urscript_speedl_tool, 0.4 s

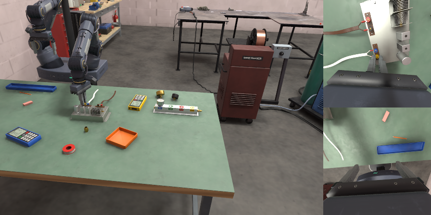R -682 437 1336, 0 100 0, -100 0 10, 110. L -417 641 1101, 0 100 0, -39 0 -92, 9. Base. Camera 697, 1 52 86, 100 -3 0

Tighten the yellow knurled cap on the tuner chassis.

speedl(in_tool([0.000, 0.000, 0.000, 0.00, 0.00, 0.00]), a=5) # right
rq_move(0) # right
speedl(in_tool([0.003, -0.008, 0.000, -0.02, 0.00, 1.42]), a=5) # left
rq_move(200) # left
set_base([0.000, 0.000, 0.000])
